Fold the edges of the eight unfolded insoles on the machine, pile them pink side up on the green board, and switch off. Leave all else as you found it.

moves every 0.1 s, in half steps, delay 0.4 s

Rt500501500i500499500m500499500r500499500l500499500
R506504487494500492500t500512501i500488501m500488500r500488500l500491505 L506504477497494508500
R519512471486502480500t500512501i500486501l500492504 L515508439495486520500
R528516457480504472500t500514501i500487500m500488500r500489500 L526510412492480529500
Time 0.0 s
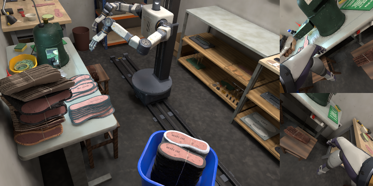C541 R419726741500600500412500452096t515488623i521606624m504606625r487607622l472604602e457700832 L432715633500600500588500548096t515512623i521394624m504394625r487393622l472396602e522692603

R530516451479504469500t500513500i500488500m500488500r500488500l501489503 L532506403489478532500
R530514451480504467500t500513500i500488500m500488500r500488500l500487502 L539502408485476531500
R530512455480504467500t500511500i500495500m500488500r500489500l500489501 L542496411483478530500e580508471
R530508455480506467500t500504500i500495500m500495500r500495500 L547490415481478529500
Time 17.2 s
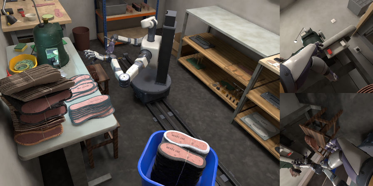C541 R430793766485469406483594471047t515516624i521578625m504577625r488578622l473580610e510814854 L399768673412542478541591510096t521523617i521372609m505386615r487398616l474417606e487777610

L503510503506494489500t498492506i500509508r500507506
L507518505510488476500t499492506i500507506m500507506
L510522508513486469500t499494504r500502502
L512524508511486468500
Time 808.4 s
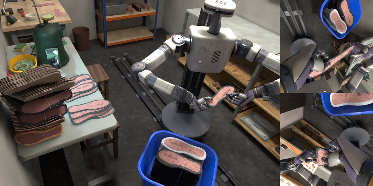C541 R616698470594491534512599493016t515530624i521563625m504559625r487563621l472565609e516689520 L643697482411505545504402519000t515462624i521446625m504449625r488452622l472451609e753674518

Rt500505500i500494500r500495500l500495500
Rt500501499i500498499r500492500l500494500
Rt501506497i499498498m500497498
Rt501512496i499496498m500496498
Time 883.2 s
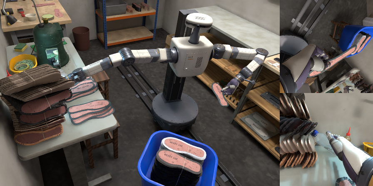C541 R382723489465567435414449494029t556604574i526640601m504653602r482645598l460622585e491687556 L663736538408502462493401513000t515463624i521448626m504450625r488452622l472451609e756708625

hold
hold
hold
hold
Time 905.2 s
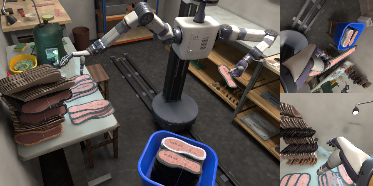C541 R417682506467571437413451491096t515487623i521606624m504607626r487607621l473603603e516612552 L663696538408502462493401513000t515463624i521448626m504450625r488452621l472451609e756668625

hold
hold
hold
hold
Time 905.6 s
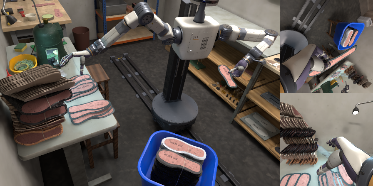C541 R417682506467571437413451491096t515487623i521606624m504607626r487607621l473603603e516612552 L663696538408502462493401513000t515463624i522448626m504450625r488452621l472451609e756668625

hold
hold
hold
hold
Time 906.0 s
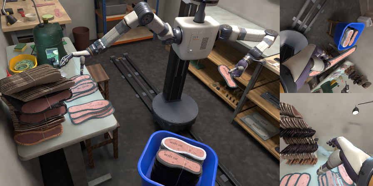C541 R417682506467571437413451491096t515487623i521606624m504607626r487607621l473603603e516612552 L663696538408502462493401513000t515463624i522448626m504450625r488452621l472451609e756668625

hold
hold
hold
hold
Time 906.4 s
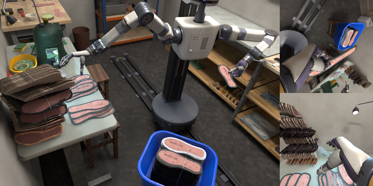C541 R417682506467571437413451491096t515487623i521606624m504607626r487607621l473603603e516612552 L663696538408502462493401513000t515463624i522448626m504450625r488452621l472451609e756668625

hold
hold
hold
hold
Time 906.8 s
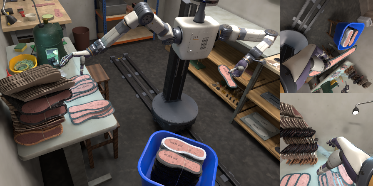C541 R417682506467571437413451491096t515487623i521606624m504607626r487607621l473603603e516612552 L663696538408502462493401513000t515463624i522448626m504450625r488452621l472451609e756668625

hold
hold
hold
hold
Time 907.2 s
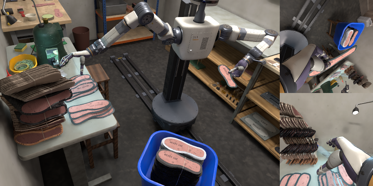C541 R417682506467571437413451491096t515487623i521606624m504607626r487607621l473603603e516612552 L663696538408502462493401513000t515463624i522448626m504450625r488452621l472451609e756668625

hold
hold
hold
hold
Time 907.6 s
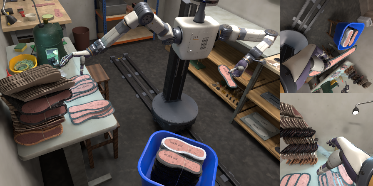C541 R417682506467571437413451491096t515487623i521606624m504607626r487607621l473603603e516612552 L663696538408502462493401513000t515463624i522448626m504450625r488452621l472451609e756668625

hold
hold
hold
hold
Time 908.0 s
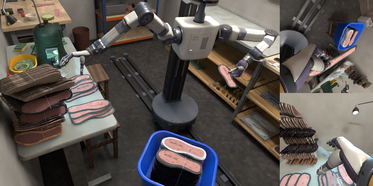C541 R417682506467571437413451491096t515487623i521606624m504607626r487607621l473603603e516612552 L663696538408502462493401513000t515463624i522448626m504450625r488452621l472451609e756668625

hold
hold
hold
Lt500489496r500499500
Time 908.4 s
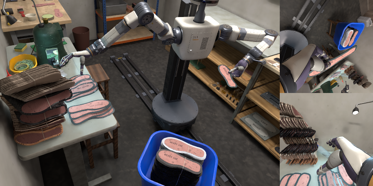C541 R417682506467571437413451491096t515487623i521606624m504607626r487607621l473603603e516612552 L663696538408502462493401513000t515463624i522448626m504450625r488452621l472451609e756668625

hold
hold
Lt499489497i499508497
hold
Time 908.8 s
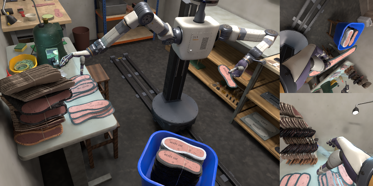C541 R417682506467571437413451491096t515487623i521606624m504607626r487607621l473603603e516612552 L663696538408502462493401513000t515463624i522448626m504450625r488452621l472451609e756668625

hold
hold
R512512508490504480500t500502501i500497501m500497500r500497500l499497501 L496502494500508500500
R526526517480510459500t500512502i500483502m500487500r500487500l500490505 L491502488500514500500
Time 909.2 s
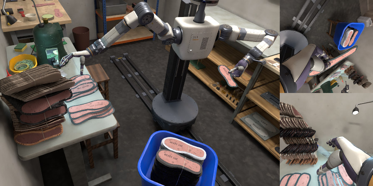C541 R417682506467571437413451491096t515487623i521606624m504607626r487607621l473603603e516612552 L663696538408502462493401513000t515463624i522448626m504450625r488451621l472451609e756668625

R538536519476512447500t500511501i500484501l500489505 L489500483501518503500
R544540513478510448500t500513500i500488500m500489500r500488500l500488503 L491500484501520503500
R554546502479506446500t500510500i500490500m500488500r500487500l500488501 L489500482501520503500
R565546491481502445500t500512500i500489500m500488500r500487500l500495500 L489500483499520502500
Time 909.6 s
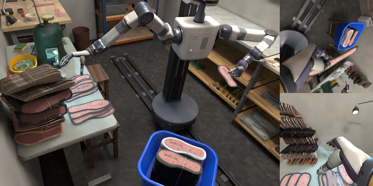C541 R418682506469571436411454492096t515488623i521605624m504606626r487606621l473602604e515611554 L663696538407502463493401513000t515464625i521448626m504450625r488451621l472451609e756668625

R575544479481498445500t500512500i500496500m500488500r500489500l500496500 L489502483501518503500
R586542473484496443500t500504500i500496500m500495500r500495500 L489502483501518503500
R596538461485490446500t500503500m500496500r500497500 L489500483499520502500
R605532454485486446500t499500500i500499500m500499500 L489500483499520502500
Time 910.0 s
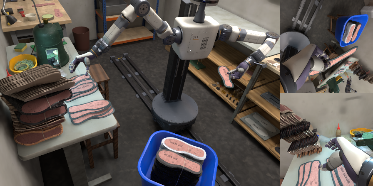C541 R427690509489567427401489504070t515504624i521586626m504590626r487589621l473585609e509606569 L661696535403501476496401513000t515464625i521448626m504450625r488451621l472451609e755670617

R611524450488482449500t500506499i500498499m500497499 L489502483502518501500
R618516448490480450500t500501500i500498500m500499500 L487502483502518501500
R618508448490476454500t500506500i500496500m500497500 L489500483499520502500e485504457
R620502447492474457500t500500501i500501500m499500500 L489500483499520502500e484502456
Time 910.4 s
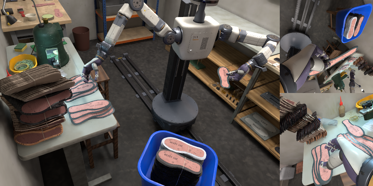C541 R448699502519555419405531499051t515513625i521579626m505579626r487579621l473581609e497612592 L658696532400499491500401514000t515464625i521448626m504450625r488451621l472451609e753672607

R621494449495472460500i500501500 L489500483501520503500e485502459
R620490453495472465500t500498500m500501500 L489502483501518503500
R623484456497470467500 L493502489t500488496
R622480460498468470500 L498500495500504500500
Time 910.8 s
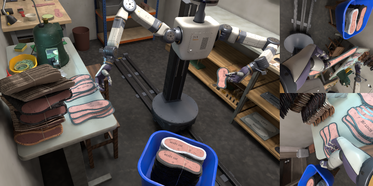C541 R472701492546538420422560483044t515517624i521576625m504577625r487578621l473581609e486627602 L656696529400498505502401513000t515464625i521448626m504450625r488451621l472451609e751673599

R625476463497464471500
R626476468498464474500
R628474473502462477500 L500500500
R629472477503460480500
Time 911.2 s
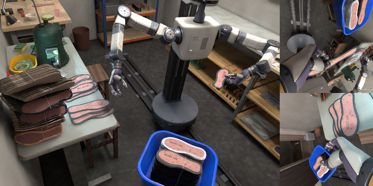C541 R494699484566523428441575470047t515516625i521578625m504578625r487578621l473581609e482637602 L654697527401497514505401512000t515464624i521448626m504450625r488451621l472451609e748674594

R627472483504460482500
R627474487506458483500
R630478492507456486500
R632480497508456490500
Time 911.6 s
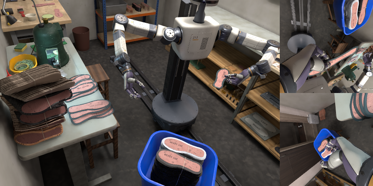C541 R520693478584509447464583458047t515516625i521577625m504578625r487578621l473581609e479648594 L654697527401497515504401512000t515463624i521448626m504450625r488451621l472451609e748674594

R632484504509454493500
R635488509510452495500
R633494514513452498500
R633502521515452501500
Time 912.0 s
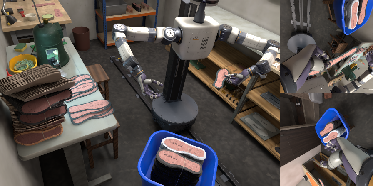C541 R546687476597500474487588454047t515516625i521577625m504578625r487578621l473581609e480659580 L654696527401497515504401512000t515463624i521448626m504450625r488451621l472451609e748674594

R630510528516452503500
R632518535517452506500
R626526540518452508500
R624534545520452509500e595526415
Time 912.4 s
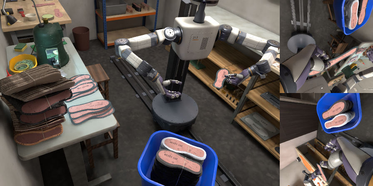C541 R573685479600498506505591460047t515516625i521577625m504578625r487578621l473581609e487675560 L654697527401497515504401512000t515463624i521448626m504450625r488451621l472451609e748674594

R618540550521454512500 Lt501488496
R611542551519458511500
R572530536512472508500
hold
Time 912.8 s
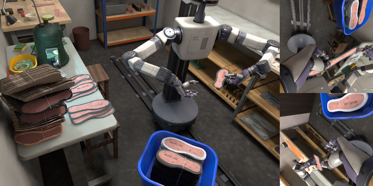C541 R602689488591498542513596476047t515516625i521577625m504578625r487578621l473581609e508686537 L654697527401497515504401512000t515463624i521448626m504450625r488451621l472451609e748674594

R499502502
hold
R500500500
R501500498502500501500
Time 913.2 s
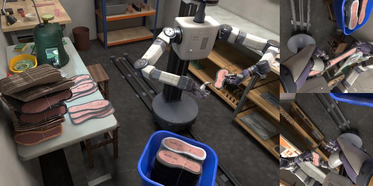C541 R619696497578498562511599490047t515516625i521577625m504578625r487578621l473581609e521689528 L654697527401497515505401512000t515463624i521448626m504450625r488451621l472451609e748674594

hold
hold
hold
hold
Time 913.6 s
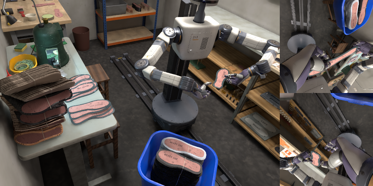C541 R619696497578498562510599490047t515516625i521577625m504578625r487578621l473581609e521689528 L654697527401497515504401512000t515463624i521448626m504450625r488451621l472451609e748674594

hold
hold
hold
R503500503t500502500i500499500m500499500r500499500
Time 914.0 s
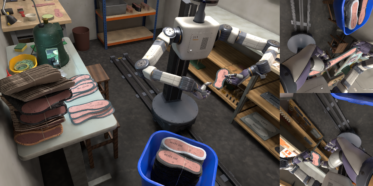C541 R619696497578498562510599491047t515516625i521577625m504578625r487578621l473581609e521689528 L654697527401497514504401512000t515463624i521448626m504450625r488451621l472451609e748674594

R522500516501500503500t500506500i500495500m500495500r500495500l500496500
R543500530505498504500
R551498535505498504500t500505500i500495500m500495500r500495500l500496500
R546498531505498504500t500505500i500495500m500495500r500495500l500496500
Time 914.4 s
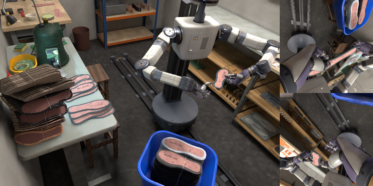C541 R619696497578498562510599491047t515516625i521577625m504578625r487578621l473581609e521689528 L654697527401497514504401512000t515463624i521448626m504450625r488451621l472451609e748674594

R537500528t500504500i500495500m500495500r500495500l500496500
R529500525t500505500i500495500m500495500r500495500l500495500
R517500517t500505500i500495500m500495500r500495500l500495500
Rt500505500i500495500m500495500r500495500l500495500
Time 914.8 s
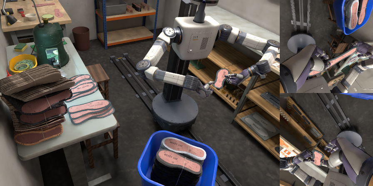C541 R627696502578498563508599493035t515522625i521572625m504572625r488573621l473576609e525689526 L654697527401497515505401512000t515463624i521448626m504450625r488451621l472451609e748674594

Rt500505500i500495500m500495500r500495500l500495500
Rt500505500i500495500m500495500r500495500l500495500
Rt500505500i500495500m500495500r500495500l500495500
Rt500505500i500494500m500495500r500495500l500495500
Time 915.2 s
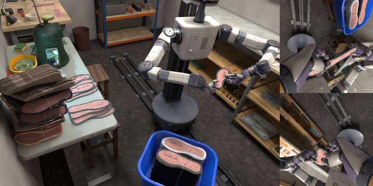C541 R632696507577498563507600494023t515528625i521565625m504565625r488566622l472570609e527690526 L654697527401497515504401512000t515463624i521448626m504450625r488451621l472451609e748674594

Rt500505500i500494500m500495500r500495500l500495500
Rt500505500i500494500m500495500r500495500l500494500
Rt500505500i500494500m500495500r500495500l500494500
Rt500502499i500498499m500499499r500493500l500493500 Lt502488496i499507498
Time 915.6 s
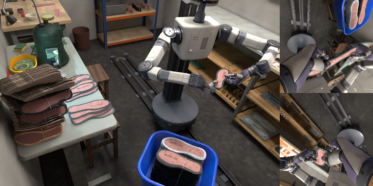C541 R632696507577498563507600494012t515533625i521560626m504560625r488561622l472564609e527690526 L654697527401497515504401512000t515463624i521448626m504450625r488451621l472451609e748674594

Rt500507497i500496498m500500499l500493500
Rt501512495i499494496m500499498
Rt501516494i500495497m500498499
Ri500493496
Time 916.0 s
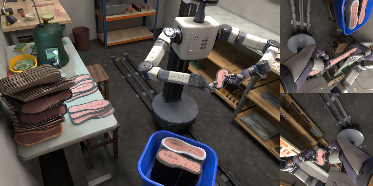C541 R632696506577498563507600494002t515537625i521554627m504553626r487554622l472556609e527690526 L654697527401497515504401512000t515463624i521448626m504450625r488451621l472451609e748674594

Rt501513496i499491497m500497499r500499500
Rm500496499
Ri499490496
hold
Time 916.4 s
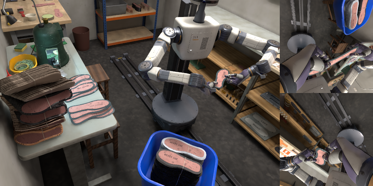C541 R632696507577498563507600494000t515539624i521554626m504554624r487549622l472551609e527690526 L654697527401497514504401512000t515464624i521449626m504450625r488450621l472451609e748674594

hold
Lt501491497i499505498m500503498
Lt500497499i500501499m500501499
Lt500501500i500498500m500499500r500499500l500499500
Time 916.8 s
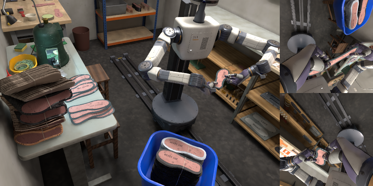C541 R632696507577498563507600494000t515539624i521554626m504553625r487548622l472550609e527690526 L654697527401497514504401512000t515464624i521449626m504450625r488451621l472451609e748674594

Lt500502500i501493502m500496501r500496500l500496500
Lt500504500i500492501m500493501r500492500l499494500
Lt500517499i501478499m500483500r500484501l499479501
Lt500516499i500479499m500480500r500481501l500477500
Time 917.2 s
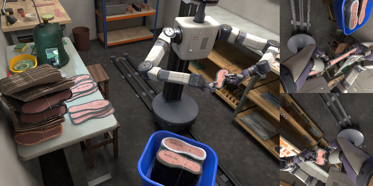C541 R632696507577498563507600494000t515539624i521553626m504553625r487548622l472550609e527690526 L654697527401497514504401512001t515465625i521450625m504450625r488451621l472451609e748674594

Lt500509500i500485499m500485500r500486500
Li499493499m500492500r500491500l501491499
Lt500499500i500499499
Ll501498500
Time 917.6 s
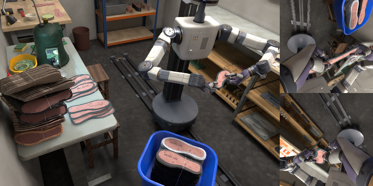C541 R632696507577498563507600494000t515539624i521553625m504554625r487548622l472550609e527690526 L654697527401497515504401512015t515472625i521441628m504441625r488442621l471442610e748674594

hold
hold
hold
Rt502513495i499492497m500495497 L506500500
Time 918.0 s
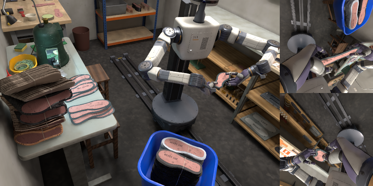C541 R632696507577498563507600494000t515539624i521553625m504554625r487548622l472550609e527690526 L654697527401497515505401512040t515480624i521426625m504426625r488426622l472424609e748674594

L529500495
L555502494
L572502495
L575502503
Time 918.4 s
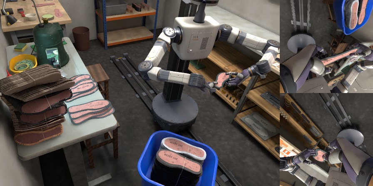C541 R632696507577498563507600494000t515539624i521553625m504554625r487548622l472550609e527690526 L654697527401497514505401512039t515480624i521426625m504426625r488426622l473423609e748674594

L578500514
L584502527
L589500542
L593500549
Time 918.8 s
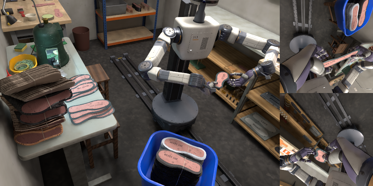C541 R632696507577498563507600494000t515539624i521553626m504553624r487548622l472550609e527690526 L665697526401497514504401512039t515480624i521426625m504426625r488426622l473423609e750674599

L592500553
L583500548
L551500529
L521500512
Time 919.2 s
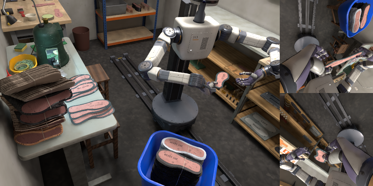C541 R632696506577498563507600494000t515539624i521553626m504553624r487548622l472550609e527690526 L680697531401497514504401512039t515480624i521426625m504426625r488426622l473423609e753674608

hold
hold
hold
hold
